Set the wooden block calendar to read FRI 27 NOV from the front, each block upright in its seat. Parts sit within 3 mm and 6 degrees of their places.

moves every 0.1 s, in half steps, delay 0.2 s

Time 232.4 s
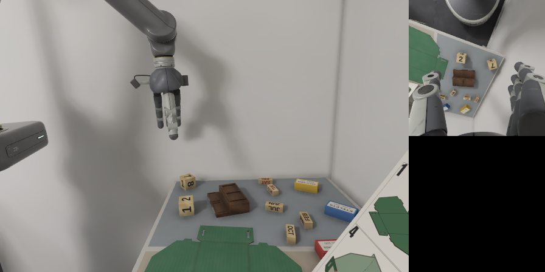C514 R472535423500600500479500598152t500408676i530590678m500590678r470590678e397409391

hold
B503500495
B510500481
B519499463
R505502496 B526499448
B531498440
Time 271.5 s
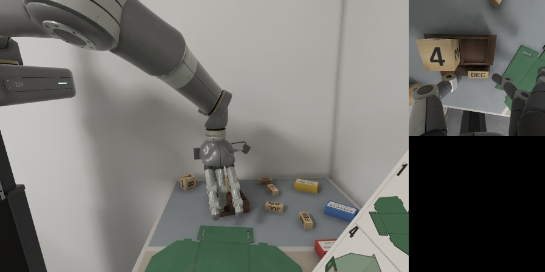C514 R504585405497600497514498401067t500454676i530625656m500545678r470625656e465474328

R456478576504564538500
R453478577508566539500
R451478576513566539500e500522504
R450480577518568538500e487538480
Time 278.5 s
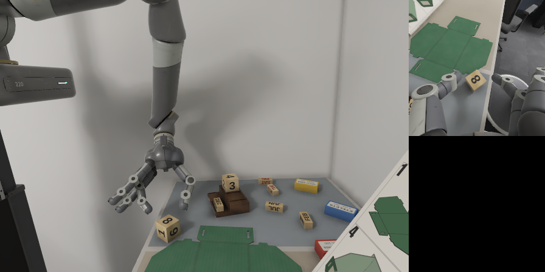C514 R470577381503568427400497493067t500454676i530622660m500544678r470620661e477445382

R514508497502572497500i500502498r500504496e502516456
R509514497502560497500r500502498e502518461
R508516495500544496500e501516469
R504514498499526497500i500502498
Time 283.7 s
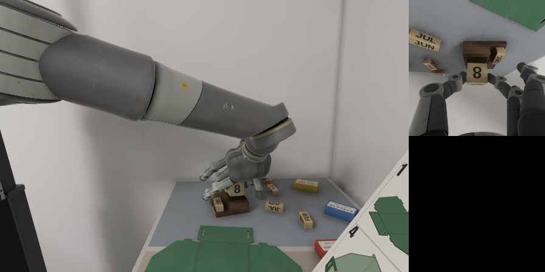C514 R519578405483575564402493482037t500468675i530594676m500529678r470595676e451490315

Re513470501
R500502500502498501500
R501506498505500503500
R501510498507500504500
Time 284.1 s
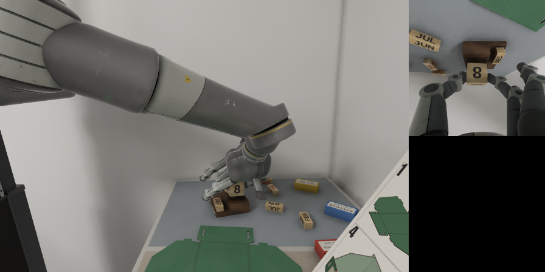C514 R519578405483575564402493482037t500468675i530594676m500529678r470595676e453486315

R501508498
R502504501
R503502502
R502502501502500497500
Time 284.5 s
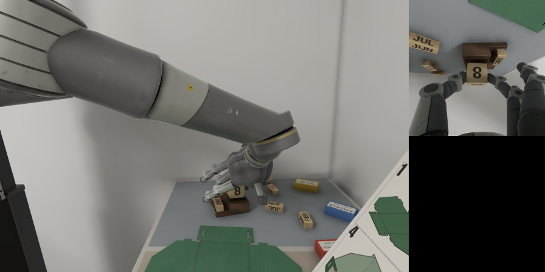C514 R519579405481573566402491481037t500468675i530594676m500529678r470595676e453489317

R498504499509500494500
R496506495512500493500
R496508495509502494500
R498504496506502494500
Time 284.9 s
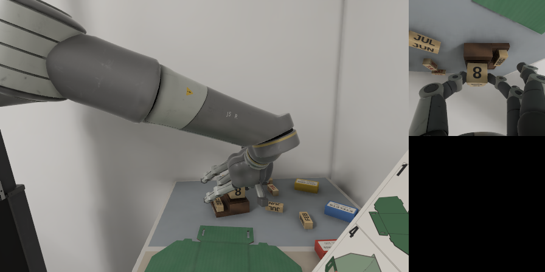C514 R520580405482571568402494481037t500468675i530594676m500529678r470595676e452491316

R498502499504500498500e497500498
Re503496502
hold
hold
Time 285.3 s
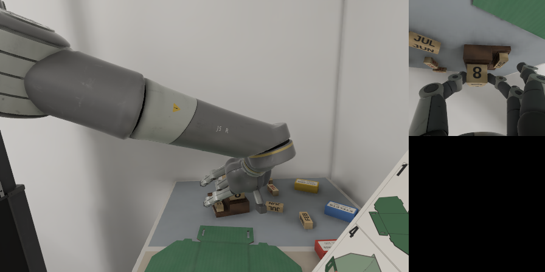C514 R519581404486568572402499482037t500468675i530594676m500529678r470595676e449494314

R500500500498500499500t500512497m500481494
R500500500497500501500t500501500m500498500
Rt500499500m500501500
Rt500497500m500502500
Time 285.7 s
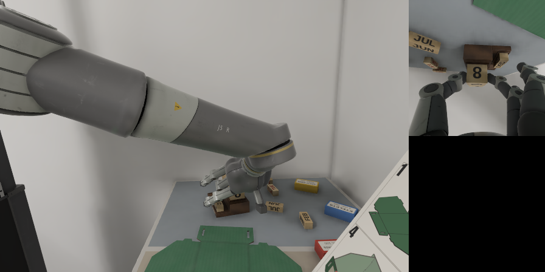C514 R519581404486569571402499481038t500468675i530594676m500529678r470595676e449493314

R498498499t500497500m500503500
Rt500493500i500507497m500507500r500507497
R499498502t500490500i500515492m500509500r500517491
R501494503t500492500i500522488r500522486
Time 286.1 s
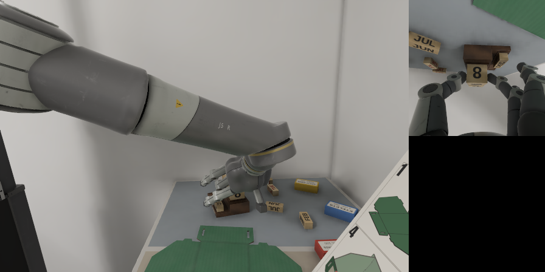C514 R519581404485569571402498481044t500465676i530594676m500532678r470595676e449493314

R502478501498500499500i500519488r500519487
R504460505t500498500i500514490r500513490
R516448520492504497500r500508494
R529446540485508497500r500504496
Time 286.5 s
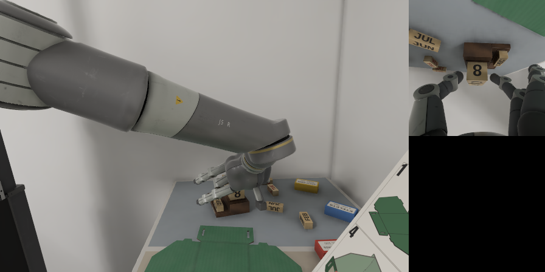C514 R519579404485569570402498481060t500457676i530617664m500541678r470616664e449491313

R545456562478512498500i500504496r500502498
R556474579471516498500r500501499
R562490585469516497500i500503497
R561506582469516497500i500503497
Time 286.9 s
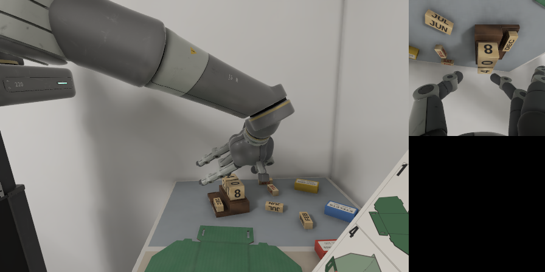C514 R526568412490577563401498487061t500457676i530622659m500541678r470623658e457478317

R557520577471516498500
R553532572471514498500
R549542565473514497500
R546548558477512499500i500503497
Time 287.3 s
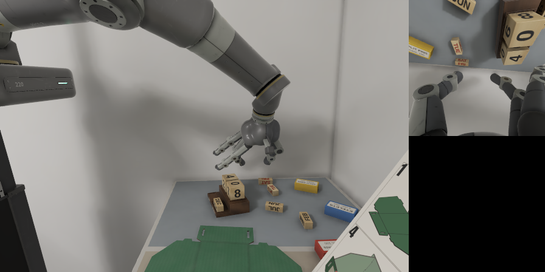C514 R539569430497589545400497500061t500457676i530621660m500541678r470624657e472466342

R534550543481510500500
R524546530487508499500
R512532515i500503497
R503518502
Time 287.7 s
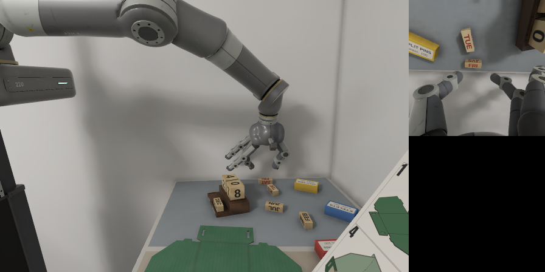C514 R549579442500596529400497509061t500457676i530620661m500541678r470624657e478470368

Ri500503497
R501502498498500499500i500506494
R500500500
hold
